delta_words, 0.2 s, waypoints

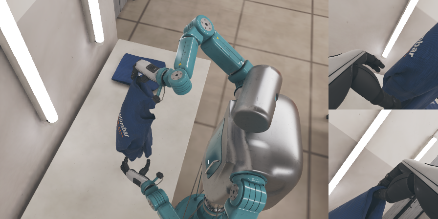R -75 899 760, -45 85 29, -60 -52 60, 0, tips 15 38 125, 21 50 126, 4 47 125. L -69 1258 578, 5 38 92, 100 0 -6, 83, tips 15 2 124, 21 -96 125, 4 -96 125. Base. Camera 1726, 3 83 56, 100 -4 0

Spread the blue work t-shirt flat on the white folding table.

R left 5 up 1 away 4 cw 6t505540477i496472485m502487493 L right 3 down 2 away 2 ccw 5 open 1t500500500m500500501
